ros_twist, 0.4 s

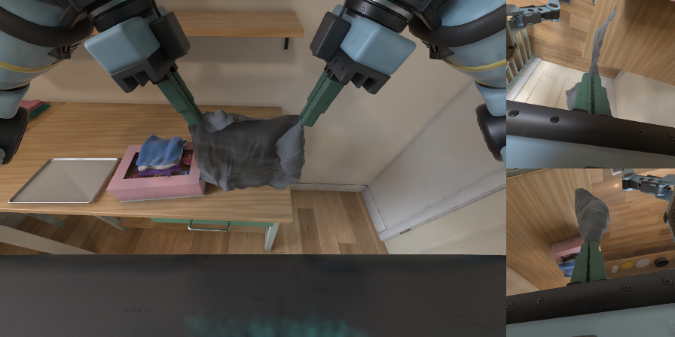R 373 -88 366, -2 30 -95, -100 -1 2, 1. L 376 96 365, -3 -30 -95, 100 2 -3, 2. Base. Head 0 52. Camera 144 0 525, 61 0 -79, 0 -100 0

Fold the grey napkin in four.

right_twist: {linear: {x: -0.002, y: 0.000, z: -0.082}, angular: {x: 0.00, y: 0.00, z: 0.00}}
right_gripper: {position: 0.000}
left_twist: {linear: {x: -0.002, y: 0.000, z: -0.081}, angular: {x: 0.00, y: 0.00, z: 0.00}}
left_gripper: {position: 0.000}
cmd_vel: {linear: {x: 0.000, y: 0.000}, angular: {z: 0.000}}
head: {pan: 0.00, tilt: 0.00}
